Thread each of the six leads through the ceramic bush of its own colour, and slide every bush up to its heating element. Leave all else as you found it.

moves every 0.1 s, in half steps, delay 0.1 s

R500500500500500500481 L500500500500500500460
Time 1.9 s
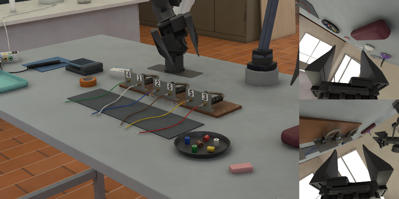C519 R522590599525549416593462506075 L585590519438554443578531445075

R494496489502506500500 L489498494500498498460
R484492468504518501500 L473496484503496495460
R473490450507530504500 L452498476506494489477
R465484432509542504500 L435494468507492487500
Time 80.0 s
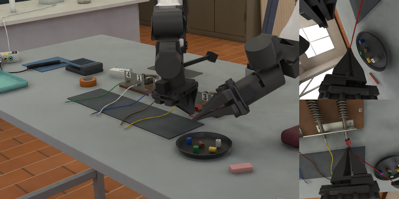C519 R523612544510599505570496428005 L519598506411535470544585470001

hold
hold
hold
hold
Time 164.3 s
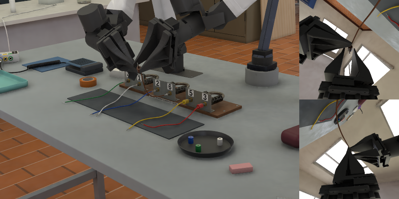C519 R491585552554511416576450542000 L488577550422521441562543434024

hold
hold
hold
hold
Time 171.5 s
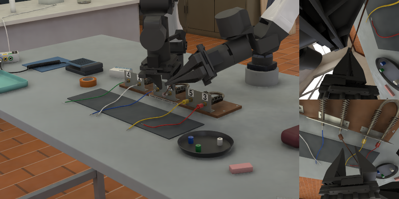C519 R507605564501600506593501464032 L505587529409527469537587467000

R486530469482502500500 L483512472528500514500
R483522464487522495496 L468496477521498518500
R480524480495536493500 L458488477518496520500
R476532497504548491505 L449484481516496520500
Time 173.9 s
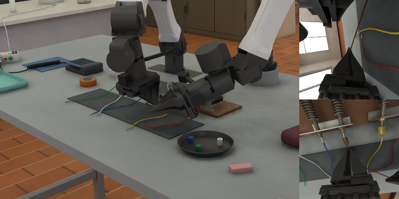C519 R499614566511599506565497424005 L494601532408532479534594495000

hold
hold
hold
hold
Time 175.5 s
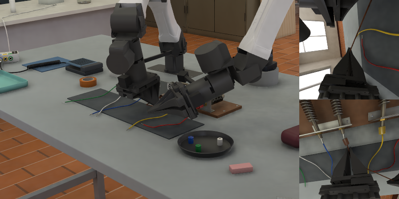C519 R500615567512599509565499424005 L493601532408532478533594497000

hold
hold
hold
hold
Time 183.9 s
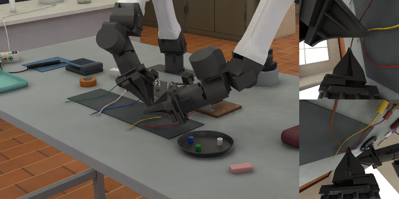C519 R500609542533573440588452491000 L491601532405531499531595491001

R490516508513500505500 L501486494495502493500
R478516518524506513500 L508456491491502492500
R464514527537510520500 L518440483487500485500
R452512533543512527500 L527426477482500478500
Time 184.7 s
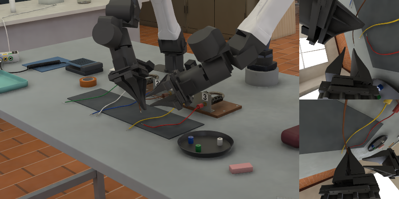C519 R491608544518586453592468476000 L493592530409542497541589482021

R454520564563520529500 L543544468488502447500
R457520563562520529500 L547560469489502443500
R466532558558518528500 L543558468489504443500
R474544550550516524518 L544556466487504444500
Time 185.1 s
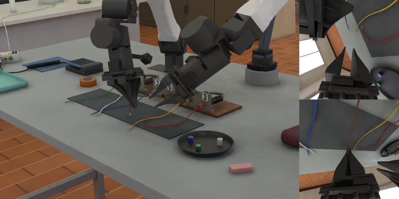C519 R485609549504596473592486464000 L497594526419558496557579477021

R483542542539512518500 L546556466489504443500
L549554469489504443500
R496520522 L549548469489504445500
R496502509509506506500 L549542467486504446500
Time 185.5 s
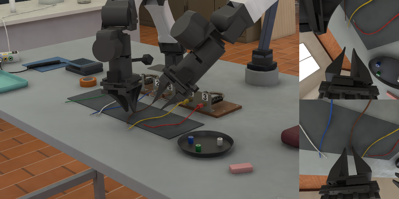C519 R483614554496599489591499458018 L499597522431572494570565471021

R491466502501514506500 L549540467486504446500
R485436501497524505500 L549540469486506446500
R477432512499536506500 L546538473486506446500
R469444524499546504500 L548538477488508447500
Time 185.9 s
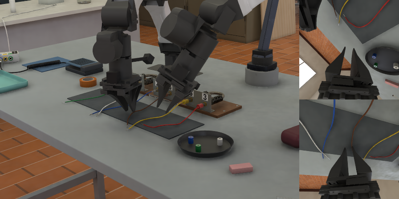C519 R482611555494599490589501454018 L501598518444582490580550466021

R457460530497554504500 L549536479489508445500
R445470530493560507538 L551536480489508445500
R441476531491562506500 L556538477489508445500
R445482530490562508500 L562540474487508444500
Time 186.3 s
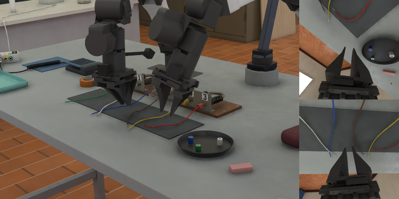C519 R477608558492599492576501435036 L503599515459590485586533461021

R445484521488560508500 L570546467489506445500
R445484518488560508500 L575550460488506447500
R450482516490554508500 L574550458490506449500
R456480514490548508500 L569546463491506455500
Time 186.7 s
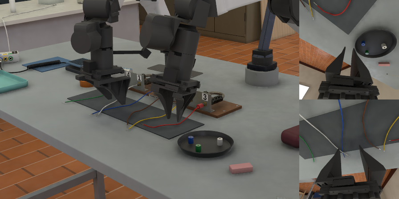C519 R470609563490599494557501418056 L509603510476595481590514458021

R468480508490536508500 L555536468
L544524476495502474500
hold
hold
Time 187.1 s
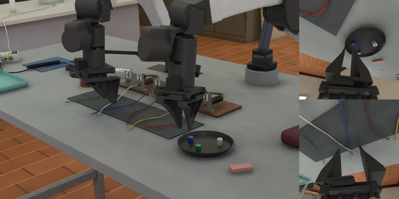C519 R467609565488599495543501410056 L515606507488597478590501457021

L515514489
hold
hold
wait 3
R493514496496500501460 L506508491498500500500
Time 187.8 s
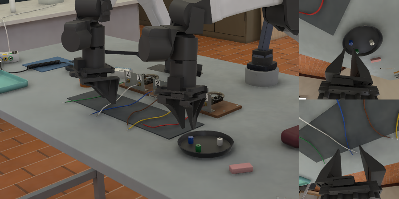C519 R467609565488599495542500409056 L515606507489597477590500456021

R495546497499496496500 L502502490499500506500
R493554496501496494500 L502510492500500508500
R493554496501496494500 L502512492
R494552499501496494500 L492502488
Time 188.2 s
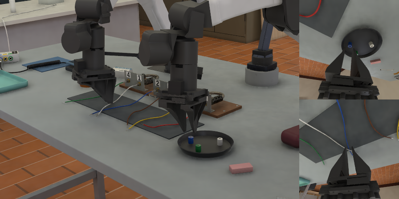C519 R466611565489599495542500409016 L517610507492597479590498457021

R496548499 L486490487
R498542500 L482486486
R498538500 L484486487497502516500
R500536500 L484486487
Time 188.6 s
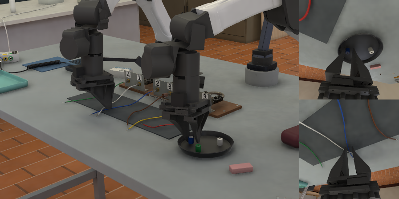C519 R466614564489599494543500410016 L518614507492597479590498457021

hold
hold
hold
hold
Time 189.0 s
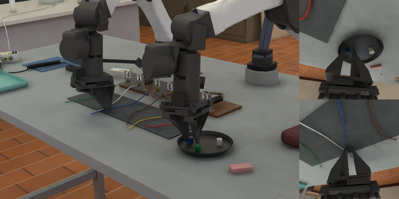C519 R465615564489599494543500410016 L517614507491597479590499457021

R500530502501498496484 L490490490496500507487
L492494490497498504500
L496496491
hold
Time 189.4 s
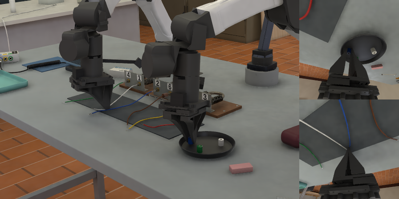C519 R465615565489599495543500410000 L517614507490597479590500457011

L495494493498498502497
L495494493498498502497
L495494493498498502497
L495494493498498502497
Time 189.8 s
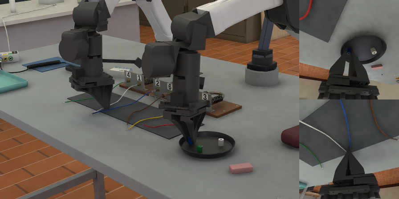C519 R465615565489599494543500410000 L517614507490597479590500457011

L496494491498498502497
L496494491498498502497
L496494491498498502497
R504524499501498496500 L497490493500498502497
R511496508497490493500 L499474496505498505497
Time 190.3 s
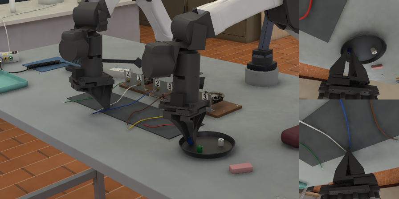C519 R465615565489599494544500410000 L517614507490597479590500457011

R521466517494480489500 L500454498511498506497
R527446518489468485500 L499446506519496506497
R533432517483458482500 L497444514527492506497
R530430504477450483500 L497454526534492505497
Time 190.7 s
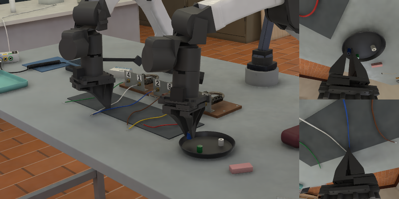C519 R467613566494599491552496415000 L515607506485597482590506457011

R524436493470446486500 L502474541540492504497
R520452490468444487500 L505494556545492501497
R522464492470444486500 L506498562547494501497
R527468497473444484500 L496484560544492505497
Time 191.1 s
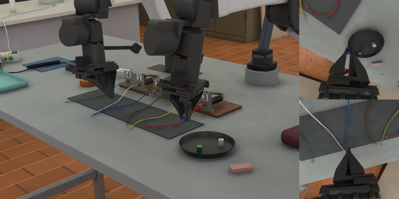C519 R470606565503598480569483429000 L514601511481598495590516460011

R531468500473444484500 L489466555540492512497
R534464503473444482500 L485450552540492516504
R538462506473444482500 L485442552539492518500
R536468503475444481500 L487444553540492516500
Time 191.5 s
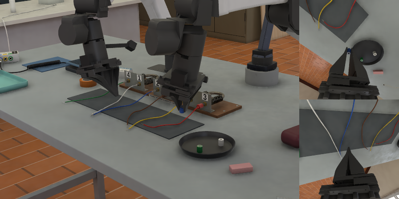C519 R473605564516595473582472450000 L512598518476596511590526465011

R536476505478444479500 L487448554540492516500
R534482505478444477500 L481448551537492520500
R532482504478446479500 L478446551536494524500
R527474497471448484500 L475444552534494523500
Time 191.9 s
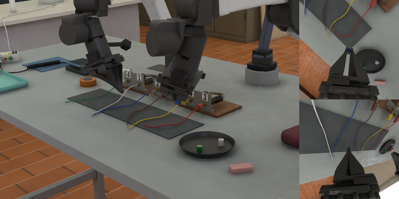C519 R478603565530591470589462473000 L511595525472592526589535472011

R526468495463452491500 L469436551533494527500
R526464491456454493500 L465430552533494529500
R527460489450454496500 L469428555533496529500
R527458489446454495500 L472428556533496527500
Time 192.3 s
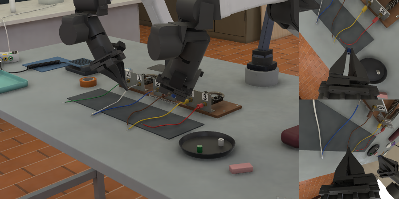C519 R482601565541585466590456497000 L508591532465585539587545480011

R522456482441454498500 L472428556533496527500
R520458480439456498500 L474430558533496527500
R522462484442456496500 L474430560535496528500
R530464494446456493500 L474428560535498528500
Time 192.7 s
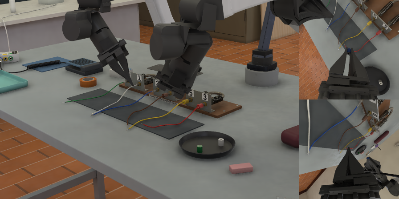C519 R485598564550576458586455523000 L506587538459576550584553490011

R534462503451456490500 L472426558535498528500
R538462506451458490500 L470428557533498527500
R537462508453458490500 L468434559533498527500
R535472509459464490500 L465444560530498524500
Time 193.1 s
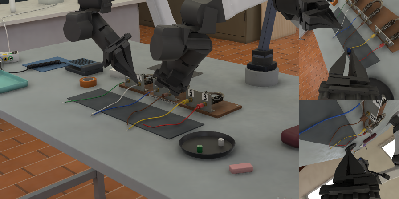C519 R489596563561565455578460547000 L503583545453565560581559500011

R529482506466468489500 L464454556524498523500
R523488507476478489500 L469460543
L478460528511500516500
hold
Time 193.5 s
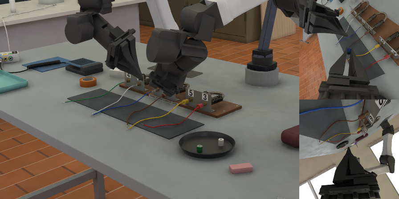C519 R492594563568558455571466562000 L500583551450557566578562506011

hold
hold
hold
R506502511
hold
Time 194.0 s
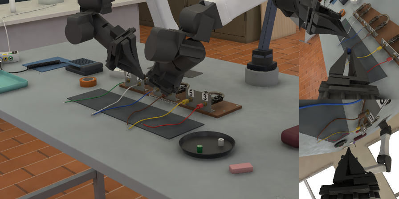C519 R492594563569556454569467564000 L499582551449555566578563508011

L496466507500500510500
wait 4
L500468508
hold
hold
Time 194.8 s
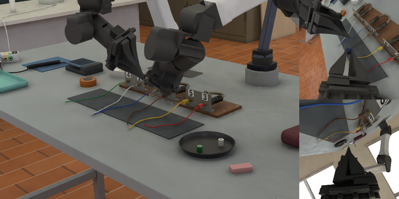C519 R492594563569556454569467564000 L498582551449555566577563508011

R495500505506508501540
R482496498511516508540
R473494494518526512540
R464496489525534515529
R462508488532538515500
